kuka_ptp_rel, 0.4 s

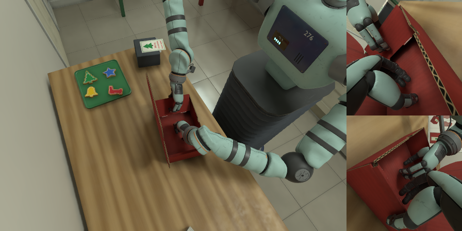R joints 90 52 -110 111 45 -29 37, 463 -94 56, 33 -14 -93, 23 97 -6, 35, tips 13 10 104, 18 62 105, 3 54 105. L joints 43 25 -41 85 89 -76 -25, 476 26 16, 9 -5 -99, -6 100 -5, 24, tips 13 -21 104, 18 -58 106, 4 -57 105. Torso joints 296. Base. Camera 680 285 759, -25 -41 -87, -89 44 5

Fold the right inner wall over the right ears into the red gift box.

R: PTP_REL {A1 -2.94, A2 -0.41, A3 1.39, A4 -0.47, A5 -4.27, A6 -3.71, A7 1.34}
R: GRIP(4.8)
R: SET_thumb({thumb_x 0.7, thumb_y 12.7, thumb_z -2.8})
R: SET_index({index_x -0.7, index_y -11.1, index_z -2.3})
R: SET_middle({middle_x 0.0, middle_y -7.4, middle_z -0.8})
L: PTP_REL {A1 0.04, A2 -0.04, A3 0.03, A4 -0.19, A5 0.09, A6 0.00, A7 -0.14}
L: GRIP(26.2)
